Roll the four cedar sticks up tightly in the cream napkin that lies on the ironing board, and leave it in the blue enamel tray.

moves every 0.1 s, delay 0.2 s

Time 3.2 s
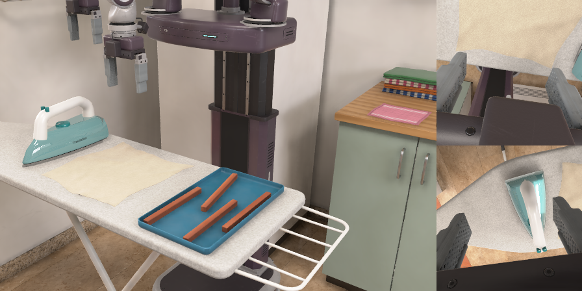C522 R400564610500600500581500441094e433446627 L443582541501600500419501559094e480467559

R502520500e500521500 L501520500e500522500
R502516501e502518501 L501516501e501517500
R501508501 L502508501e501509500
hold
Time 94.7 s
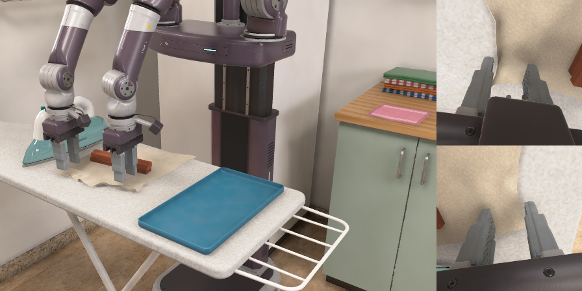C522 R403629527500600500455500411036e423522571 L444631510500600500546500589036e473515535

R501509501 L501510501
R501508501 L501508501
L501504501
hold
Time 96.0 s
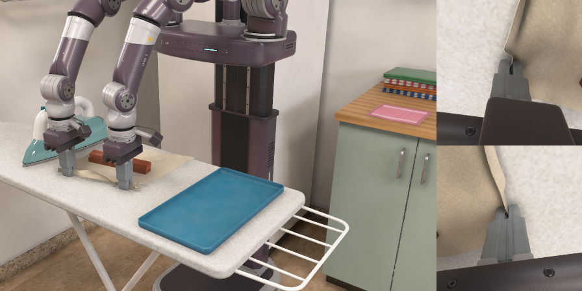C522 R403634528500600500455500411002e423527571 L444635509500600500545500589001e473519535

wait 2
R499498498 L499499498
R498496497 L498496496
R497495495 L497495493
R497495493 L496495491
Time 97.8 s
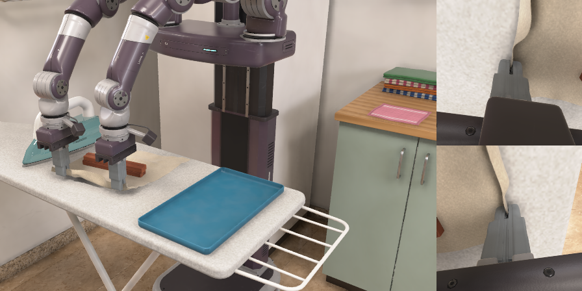C522 R401629524500600500455500411002e423524570 L442630505499600500545501589001e474516534

R508475517 L509474518
R509478519 L510477519
R510480520 L510480521
R511483522 L511483524
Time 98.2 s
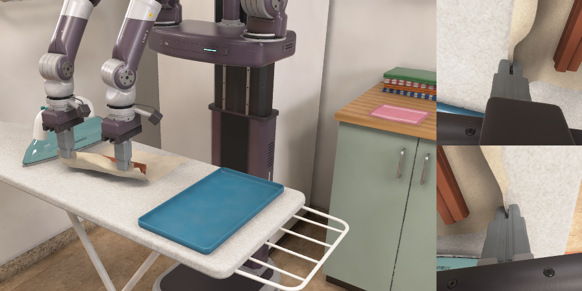C522 R404619530500600499455499411002e424510573 L445619511499600499545501589001e475503537

R513487524 L513487526
R513492525 L513493526
R512501525 L513503525
R511510523 L512512524
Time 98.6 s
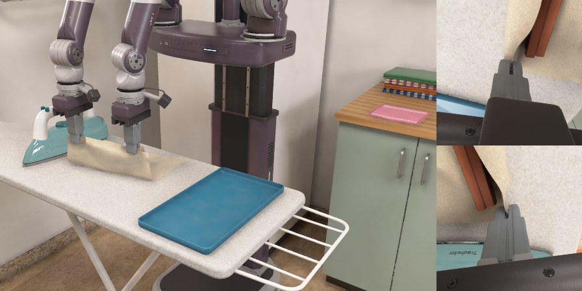C522 R409614540500600499455499411002e427500577 L450614521499600500545501589001e477495542

R511515522 L511517523
R511517521 L511518521
R510516520 L510518520
R509514518 L510516520
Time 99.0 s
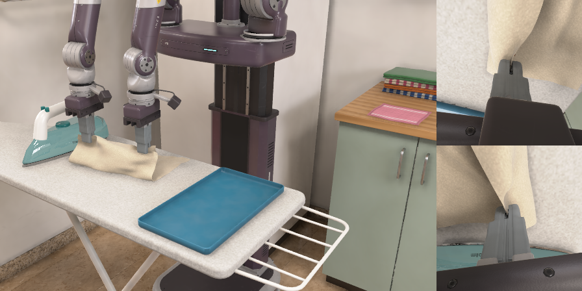C522 R414621550500600500455500411002e427500578 L455621532500600500545500589001e475497545

R506508512 L506509512
L503503505
R501500501
L501499500
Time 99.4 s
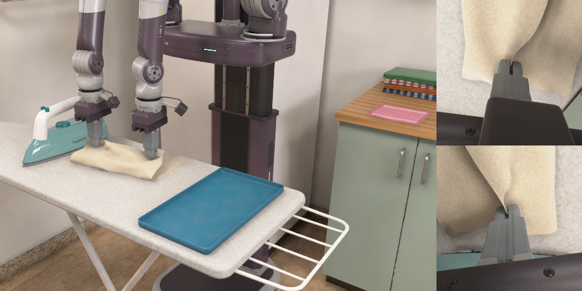C522 R416624553500600500455500411002e427502578 L457625536499600500545500589001e473500546

hold
hold
R501499501500500501534 L501499501500500500534
hold
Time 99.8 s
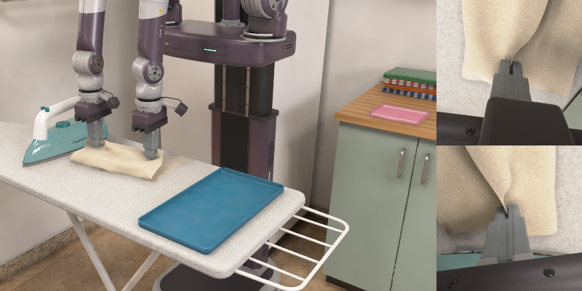C522 R416624553500600500455500411002e427502578 L457625536499600500545500589001e473500546

hold
hold
R501499501 L501499501
R504497508 L504497508
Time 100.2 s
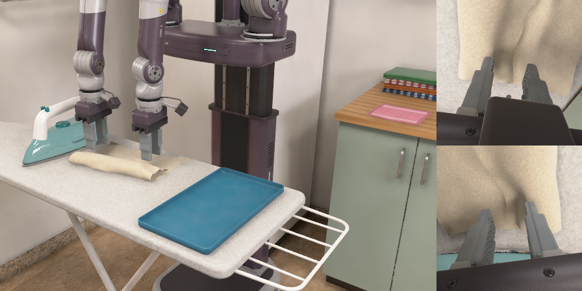C522 R416624553500600500455500411036e428502578 L458625536500600500545500589035e473500546

R508495517 L508496516
R514496529 L513497527
R518499537 L517500535
R519502538 L518502535
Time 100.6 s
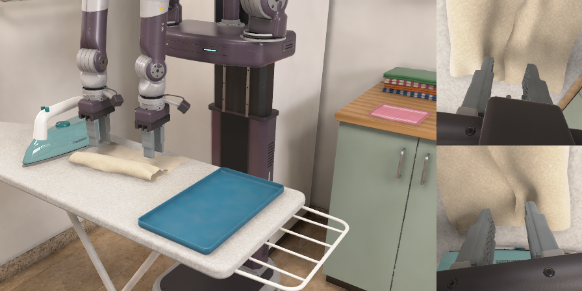C522 R419623560500600500455500411036e429499580 L460624542499600500545500589035e473498549

R517504534 L516504532
R513507527 L512507525
R511508521e500506500 L509508519
R507506512e499505496 L506505511
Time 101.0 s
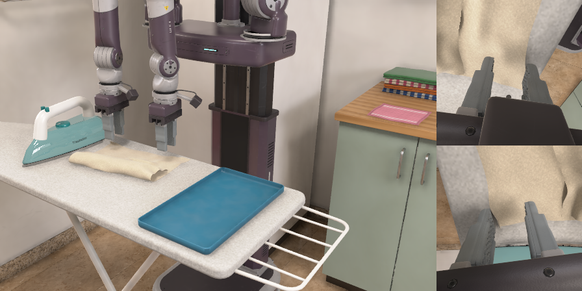C522 R427625575500600499455499411036e431499583 L468627556500600500545500589035e472499557

R503502504500500500500
Le486501495
Le487500495
L501499501
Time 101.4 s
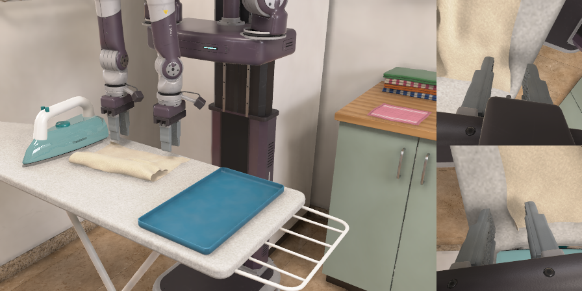C522 R428627576500600500455500411036e430500582 L468627557500600500545500589035e471500559

hold
L501501500
R499505498 L499506498
R498512496 L498512495499501500500
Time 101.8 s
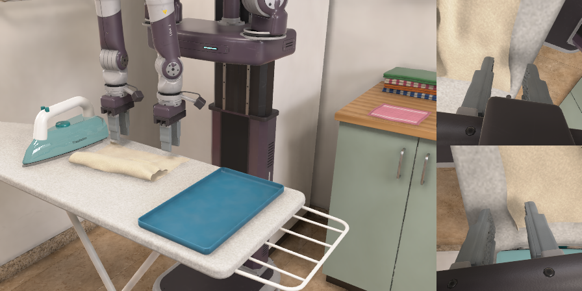C522 R428626576500600500455500411036e430500582 L469628557500600500545500589035e470500558

R498515496 L499514495
R499512498 L499512498500500500500
R500510500 L500511500
R501509501 L501510501
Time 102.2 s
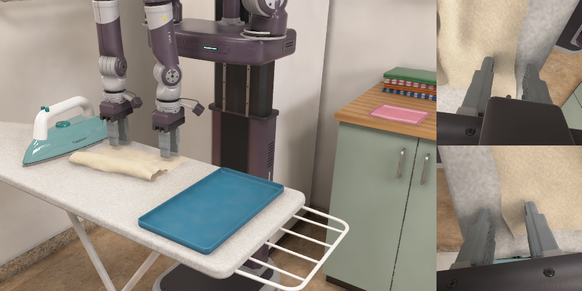C522 R427632575500600500455500411036e429505580 L468633556500600500545500589035e469506557

R501506501 L501506501
hold
hold
R501502500501500500464 L501504501501500499464
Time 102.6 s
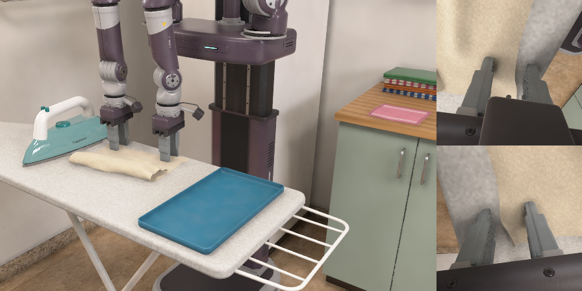C522 R427634575500600499455499411036e429508580 L468635556499600499545501589036e468507557

hold
hold
L504505503
hold
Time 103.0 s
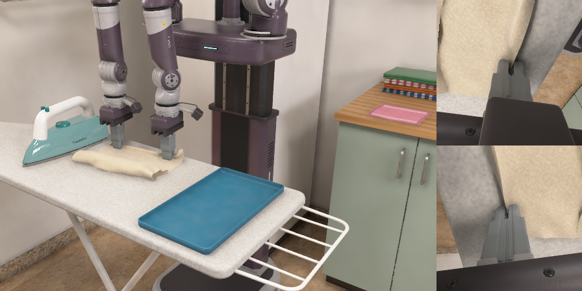C522 R427634574499600499454499411002e429507580 L467635555500600499545501589002e468507557

hold
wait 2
R500490500 L502491499
R498477496 L500477495
R495466490 L496464489500500500500
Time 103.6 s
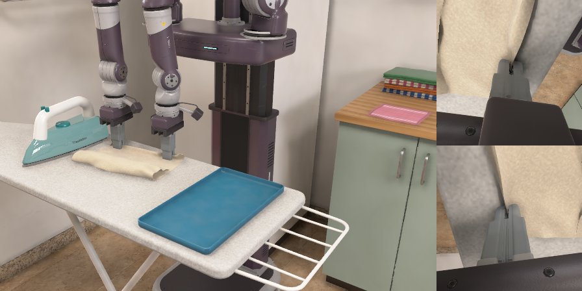C522 R427633574500600500455500411002e429506580 L467634555500600500545500589002e468506556

R494463486 L494461485e518465497
R489466477 L489464475e519471493
R485473469 L484472465e515481487
R480481460 L480481456
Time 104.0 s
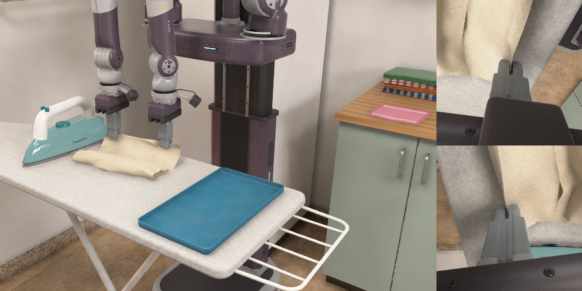C522 R423619568500600500455500411002e430494582 L464619548499600500545500589002e475493555

R478489454 L477489451
R479498456 L478501454
R481506460 L481510459
R485514469 L486517469
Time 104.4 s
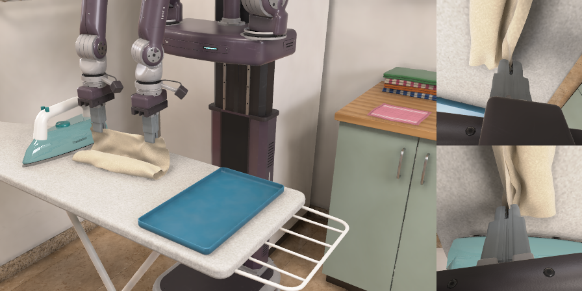C522 R415614552500600501454501411002e428495579 L455614532500600501545499589002e477493546

R489520479 L491522480
R493522486 L494525487
R496521490 L496523492
R498513495 L498515496
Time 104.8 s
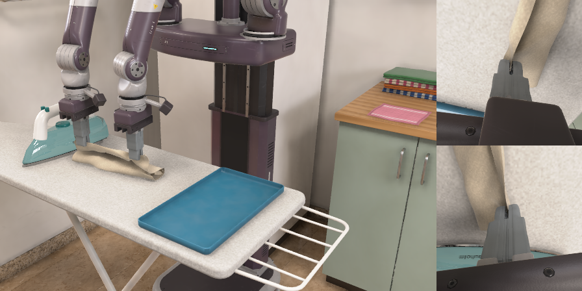C522 R409621540500600501454501411002e425506574 L449622520501600500545499589002e475505540

hold
hold
hold
R501500501
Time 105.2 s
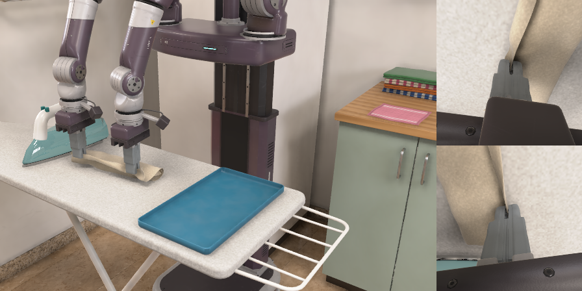C522 R408625538500600500454500411002e425510573 L448628518500600500545500589002e474508539

R500500501500500500534 L501500500500500500534
hold
R501499501
hold
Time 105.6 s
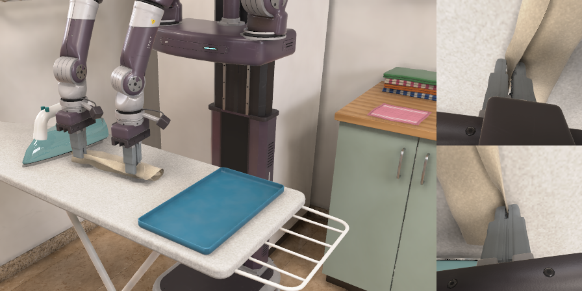C522 R408625538500600500454500411035e425510573 L448628518500600500545500589036e475509539

R501498500 L501498501
R498492496 L499494498
R496483493 L497489494
R496473505 L496483497
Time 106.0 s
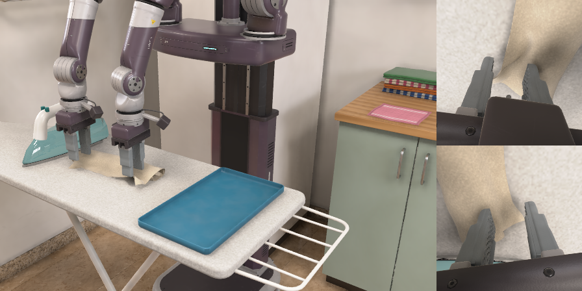C522 R408624537500600500455500411036e425509573 L448627517500600500545500589036e475508539

R498466523 L496479503
R503471542500501500500 L493483514
R507479555500503500500 L487489522
R515488560501506499500 L484495527
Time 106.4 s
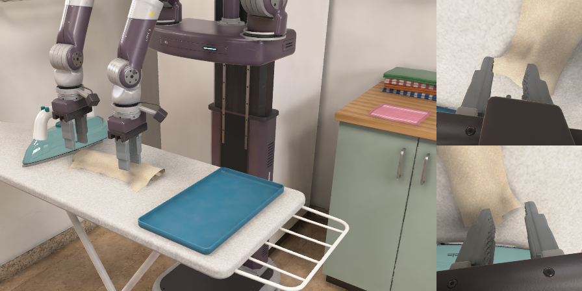C522 R407612545499600499454499411036e425496579 L446620518500600500545500589036e475502541

R521492558501508499500 L482498528
R525495556501509500500 L483499528
R526496554501509500500 L484499527
R523496547501508500500 L486499525
